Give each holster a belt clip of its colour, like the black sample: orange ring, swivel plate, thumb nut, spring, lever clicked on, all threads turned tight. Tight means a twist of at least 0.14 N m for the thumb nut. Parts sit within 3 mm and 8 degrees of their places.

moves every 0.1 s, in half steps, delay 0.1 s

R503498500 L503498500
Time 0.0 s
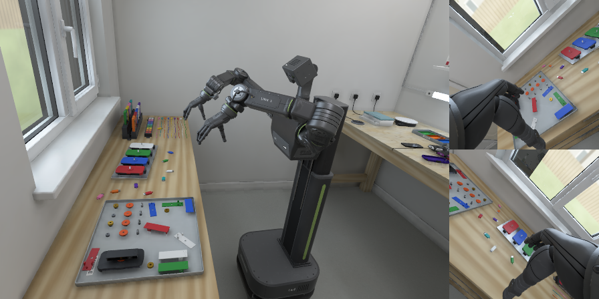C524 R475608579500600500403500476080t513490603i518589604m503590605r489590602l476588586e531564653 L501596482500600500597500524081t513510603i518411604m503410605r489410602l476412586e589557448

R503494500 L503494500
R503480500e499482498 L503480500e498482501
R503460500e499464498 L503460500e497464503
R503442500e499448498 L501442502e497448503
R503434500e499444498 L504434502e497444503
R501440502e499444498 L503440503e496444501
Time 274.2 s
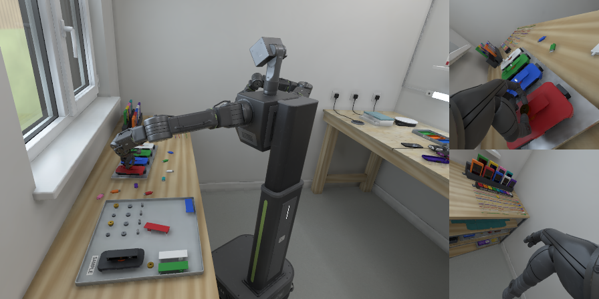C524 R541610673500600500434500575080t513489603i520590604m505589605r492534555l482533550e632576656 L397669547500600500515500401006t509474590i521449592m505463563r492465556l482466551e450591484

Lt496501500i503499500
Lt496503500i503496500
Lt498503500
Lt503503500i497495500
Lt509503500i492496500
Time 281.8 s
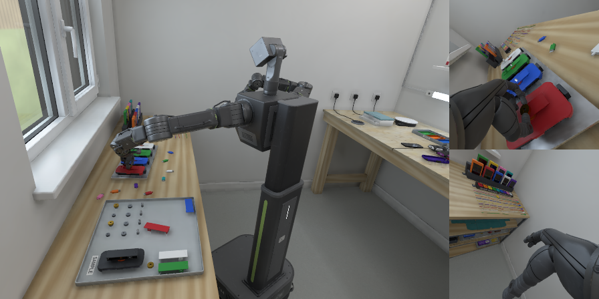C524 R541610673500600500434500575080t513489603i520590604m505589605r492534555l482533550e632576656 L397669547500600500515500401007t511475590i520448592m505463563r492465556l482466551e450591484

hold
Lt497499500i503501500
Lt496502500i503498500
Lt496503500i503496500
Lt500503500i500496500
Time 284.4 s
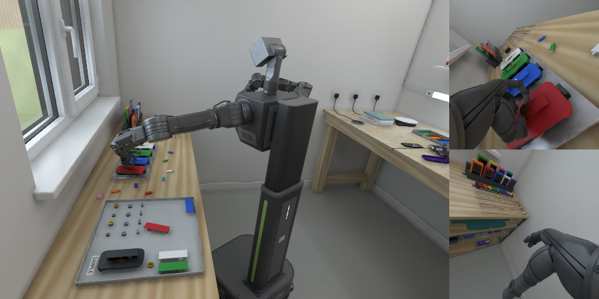C524 R541610673500600500434500575080t513489603i520590604m505589605r492534555l482533550e632576656 L397670547500600500515500401007t503475590i526447592m505463563r492465556l482466551e450591484

Lt512503500i489496500
Lt509501500i492499500
Lt504498499i496504499
Lt501495499i500508498
Lt500493499i501509498
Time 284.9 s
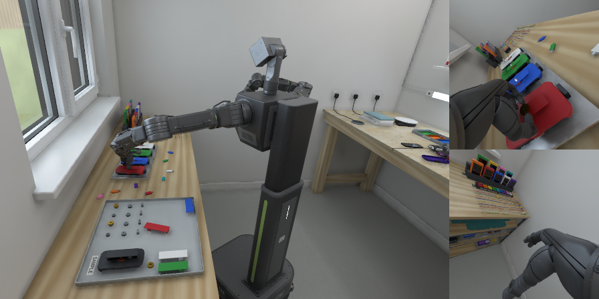C524 R541610673500600500434500575080t513489603i520590604m505589605r492534555l482533550e632576656 L397670547500600500515500401012t516478590i515444592m505463563r492465556l482466551e450591484

Lt499494499
Lt498495499
Lt497495498i502506497
Lt497494498i503506497
Lt496494498i504507497
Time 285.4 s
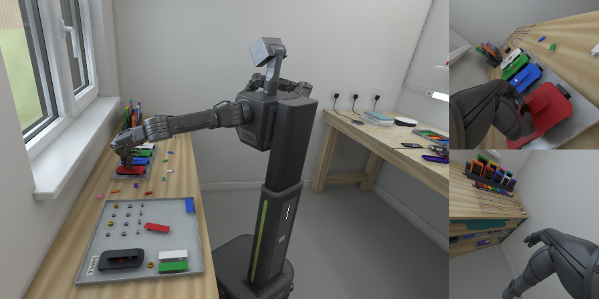C524 R541610673500600500434500575080t513489603i520590604m505589605r492534555l482533550e632576656 L397669547500600500515500401008t514475590i516447592m505463563r492465556l482466551e450591484

Lt496493498i504507497
Lt496493498
Lt497492498i501507497
Li500507498
Lt497500500i503500500
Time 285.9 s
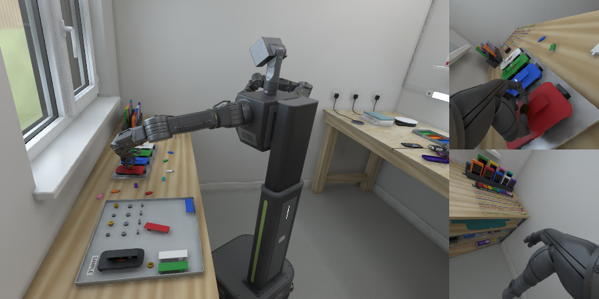C524 R541610673500600500434500575080t513489603i520590604m505589605r492534555l482533550e632576656 L397669546500600500515500401004t507473590i523450592m505463563r492465556l482466551e450591484

Lt496503500i503497500
Li502495500
Lt501503500i499495500
Lt507503500i494495500
Lt511503500i490496500
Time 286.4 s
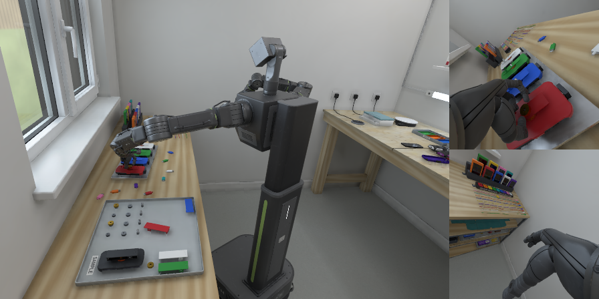C524 R541610673500600500434500575080t513489603i520590604m505589605r492534555l482533550e632576656 L397670547500600500515500401009t505476590i525445592m505463563r492465556l482466551e450591484

Lt511503500i491498500
Lt507500500i495502500
Lt502496499i498506499
Lt500493499i500509498
Lt498493499
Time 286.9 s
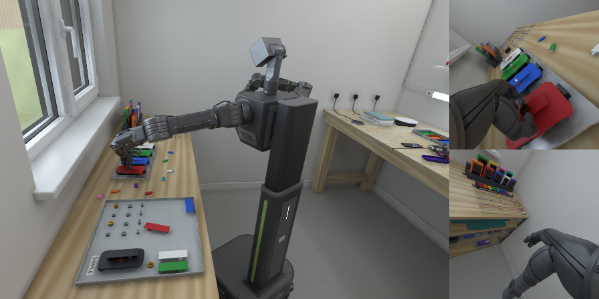C524 R541610673500600500434500575080t513489603i520590604m505589605r492534555l482533550e632576656 L397670547500600500515500401009t516476590i515446591m505463563r492465556l482466551e450591484

Li501506498
Lt498495499i502506498
Lt497495498i503507497
Lt496494498i504507497
Lt495493498i503507497
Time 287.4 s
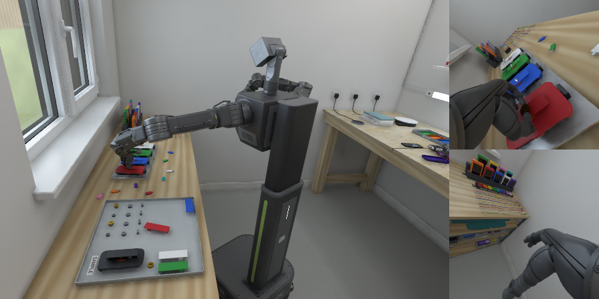C524 R541610673500600500434500575080t513489603i520590604m505589605r492534555l482533550e632576656 L397669547500600500515500401008t514475591i517447592m505463563r492465556l482466551e450591484

Li503507497
Lt497492498i501508497
Li501507497
Lt497499500i502501500
Lt497501500i503498500
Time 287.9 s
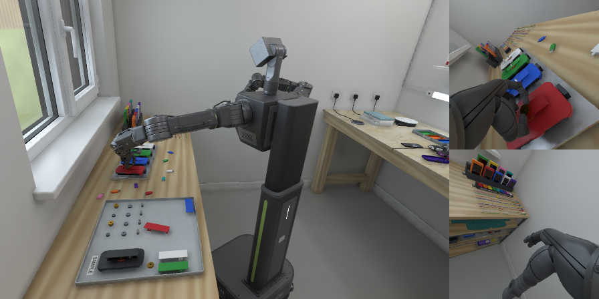C524 R541610673500600500434500575080t513489603i520590604m505589605r492534555l482533550e632576656 L397669547500600500515500401004t506473590i524450592m505463563r492465556l482466551e450591484

Lt496503500i503496500
Lt499503500i501496500
Lt504504500i496495500
Lt510504500i491496500
Lt511503500i489497500
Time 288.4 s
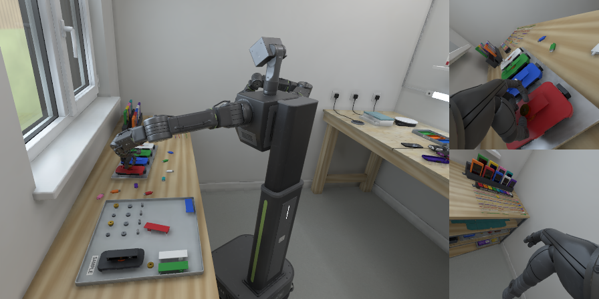C524 R541610673500600500434500575080t513489603i520590604m505589605r492534555l482533550e632576656 L397670547500600500515500401011t506477590i523445592m505463563r492465556l482466551e450591484

Lt508500500i493500500
Lt504497499i497504499
Lt501494499i500508499
Lt500493499i501508498
Lt499494499
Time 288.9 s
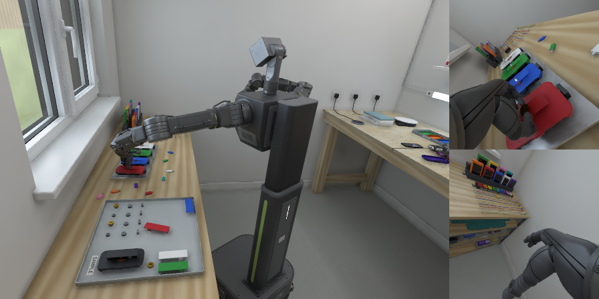C524 R541610673500600500434500575080t513489603i520590604m505589605r492534555l482533550e632576656 L397670547500600500515500401009t516476590i515447592m505463563r492465556l482466551e450591484

L502500499t498494499i502506498
Lt497494498
Lt496494498i503507497
Lt496494498i503507497
Lt496493498i503507497
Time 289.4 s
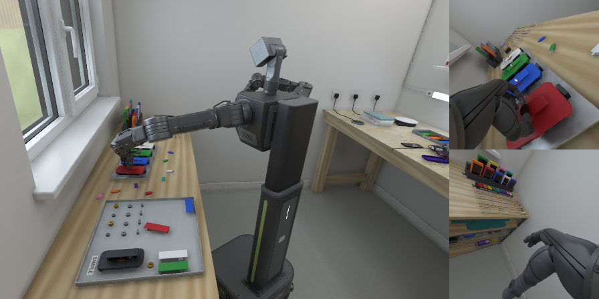C524 R541610673500600500434500575080t513489603i520590604m505589605r492534555l482533550e632576656 L397669547500600500515500401008t512475591i518447592m505463563r492465556l482466551e450591484

Lt497492498i503507497
Li502507498
Lt499493498
Lt497500500i502499500
Lt496503500i503496500
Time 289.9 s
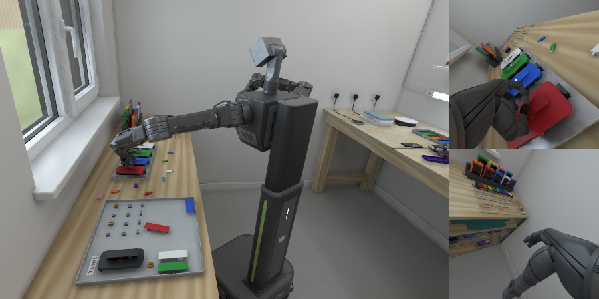C524 R541610673500600500434500575080t513489603i520590604m505589605r492534555l482533550e632576656 L397669546500600500515500401003t506473590i524451592m505463563r492465556l482466551e450591484

hold
Lt502504500i499495500
Lt508504500i493495500
Lt512503500i489496500
Lt510501500i491499500
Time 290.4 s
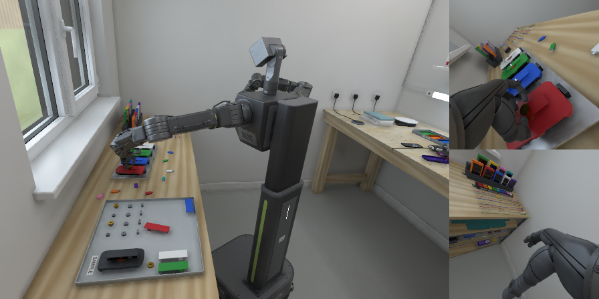C524 R541610673500600500434500575080t513489603i520590604m505589605r492534555l482533550e632576656 L397670547500600500515500401012t509478590i521443592m505463563r492465556l482466551e450591484

Lt505498500i495503500
Lt501495499i499507499
Lt500493498i501509498
Lt499494499
Lt498494499
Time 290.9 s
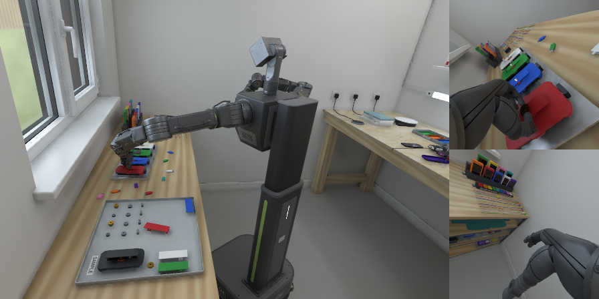C524 R541610673500600500434500575080t513489603i520590604m505589605r492534555l482533550e632576656 L397670547500600500515500401009t516476590i515447592m505463563r492465556l482466551e450591484

Li502506498
Lt497494498i503506498
Lt496494498i503506498
Lt496493498i503507498
Lt497493498i503507498
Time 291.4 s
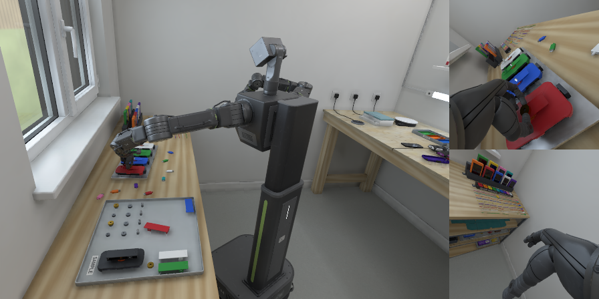C524 R541610673500600500434500575080t513489603i520590604m505589605r492534555l482533550e632576656 L397670547500600500515500401007t511475591i519448592m505463563r492465556l482466551e450591484

Lt498493498
Lt499492498i500506497
Lt497499500i502500500
Lt496502500i503497500
Lt496503500i503496500
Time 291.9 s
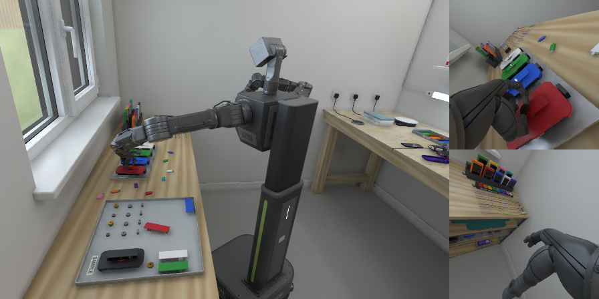C524 R541610673500600500434500575080t513489603i520590604m505589605r492534555l482533550e632576656 L397670546500600500515500401004t506473591i524450592m505463563r492465556l482466551e450591484

Lt500503500i501496500
Lt506503500i495495500
Lt511503500i490496500
Lt511503500i489497500
Lt507500499i494501499
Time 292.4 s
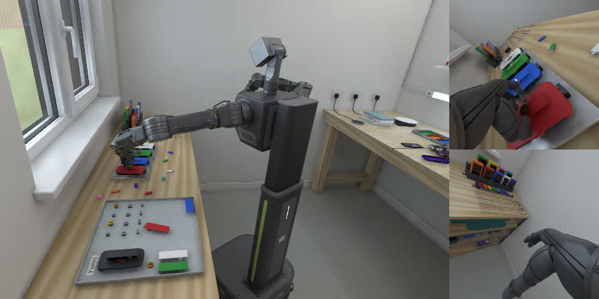C524 R541610673500600500434500575080t513489603i520590604m505589605r492534555l482533550e632576656 L397670547500600500515500401012t512478591i518443592m505463563r492465556l482466551e450591484

Lt503497499i498505499
Lt501493498i501508498
Lt499493498i501508498
Lt498495499
Li502506499
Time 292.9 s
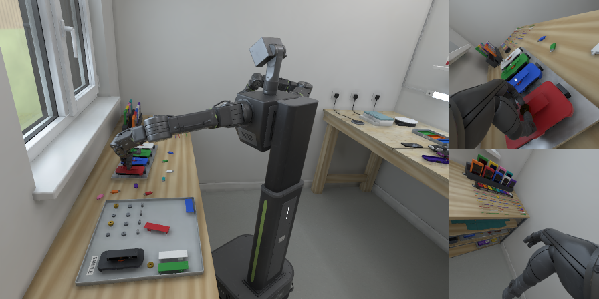C524 R541610673500600500434500575080t513489603i520590604m505589605r492534555l482533550e632576656 L397670547500600500515500401008t516476590i515447591m505463563r492465556l482466551e450591484

Lt497495498
Lt496494498i503506498
Li503506498
Lt496493498i503507497
Lt497492498i502507497
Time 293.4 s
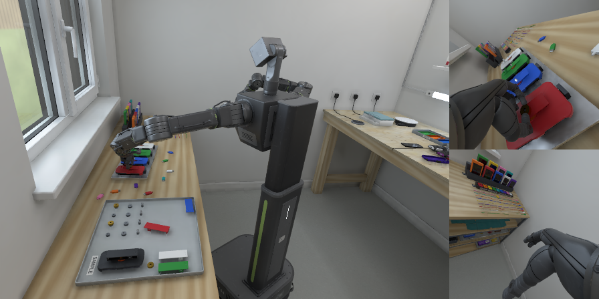C524 R541610673500600500434500575080t513489603i520590604m505589605r492534555l482533550e632576656 L397669547500600500515500401007t511475590i519448592m505463563r492465556l482466551e450591484

Lt498492498i501507497
Lt497498500i503502500
Lt497501500i503499500
Lt496503500i503496500
Lt498503500
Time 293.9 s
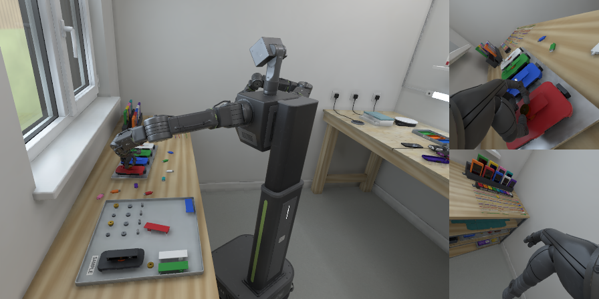C524 R541610673500600500434500575080t513489603i520590604m505589605r492534555l482533550e632576656 L397670546500600500515500401005t505474590i525450592m505463563r492465556l482466551e450591484

Lt503503500i497495500
Lt509503500i492495500
Lt512503500i489496500
Lt509501500i492499500
Lt504498499i496504499
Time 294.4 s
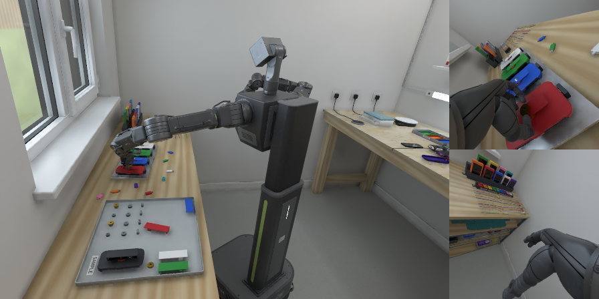C524 R541610673500600500434500575080t513489603i520590604m505589605r492534555l482533550e632576656 L397670547500600500515500401013t514478590i517442592m505463563r492465556l482466551e450591484

Lt501495499i500508499
Lt500493498i501509498
Lt499494499
Lt498495499
Lt497495498i502505498
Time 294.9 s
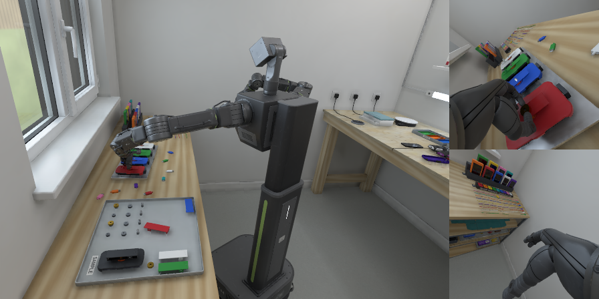C524 R541610673500600500434500575080t513489603i520590604m505589605r492534555l482533550e632576656 L397670547500600500515500401008t516475590i515448592m505463563r492465556l482466551e450591484

Lt496494498i503506498
Lt496494498i504506498
Lt496493498i503506498
Lt497493498i503507497
Lt498492498
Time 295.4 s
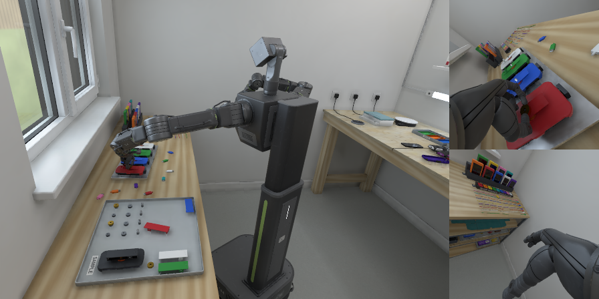C524 R541610673500600500434500575080t513489603i520590604m505589605r492534555l482533550e632576656 L397669546500600500515500401006t510475590i520449592m505463563r492465556l482466551e450591484

Li500507498
Lt497499500i502500500
Lt496502500i503497500
Lt496503500i502496500
Lt501504500i500495500
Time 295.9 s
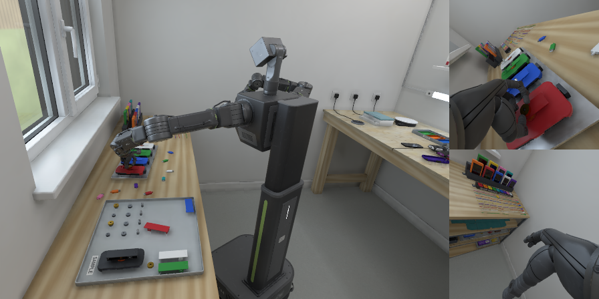C524 R541610673500600500434500575080t513489603i520590604m505589605r492534555l482533550e632576656 L397670547500600500515500401006t504474590i525449592m505463563r492465556l482466551e450591484

Lt507504500i494495500
Lt512503500i490496500
Lt510502500i490497500
Lt506499500i494502500
Lt502496499i498506499
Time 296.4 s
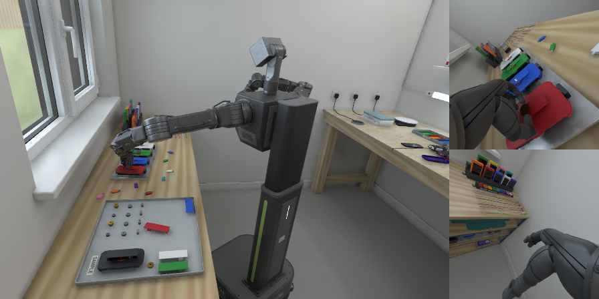C524 R541610673500600500434500575080t513489603i520590604m505589605r492534555l482533550e632576656 L397670547500600500515500401013t515479590i515443592m505463563r492465556l482466551e450591484

Lt501493498i501509498
Lt499494499i501508498
Lt498495499
Li502505498
Lt497495498
